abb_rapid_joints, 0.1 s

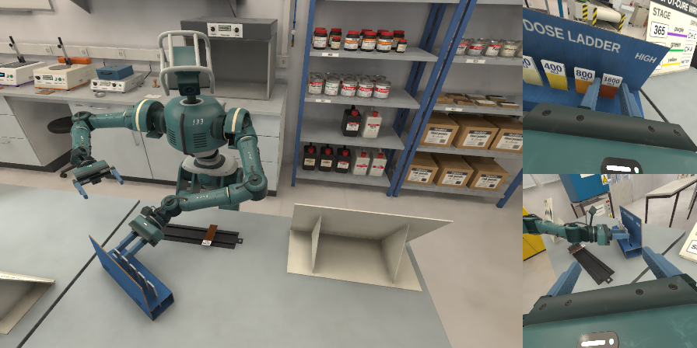R joints 43 84 -52 126 -36 18 -65, 442 -184 168, 52 82 -22, 84 -54 0, 110. L joints 72 27 -89 95 1 -43 -99, 629 -2 82, 87 -41 -28, -43 -90 0, 34. Torso joints 352. Base. Camera 1051 521 751, -81 -16 -57, -21 98 2
T_ROB_R: MoveAbsJ [43.1,83.6,-52.1,125.7,-36.3,18.4,-65.3], vmax, fine, tool0;
T_ROB_R: g_MoveTo 110.0;
T_ROB_L: MoveAbsJ [71.7,27.3,-89.1,94.6,0.7,-42.9,-98.8], vmax, fine, tool0;
T_ROB_L: g_MoveTo 34.0;
Set_torso [352.3];
Set_base [0.0,0.0,0.0];

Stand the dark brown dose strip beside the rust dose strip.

T_ROB_L: MoveAbsJ [71.8,27.3,-89.1,94.6,0.8,-42.9,-98.8], vmax, fine, tool0;
T_ROB_L: g_MoveTo 44.0;
Set_base [-0.1,0.0,0.0];
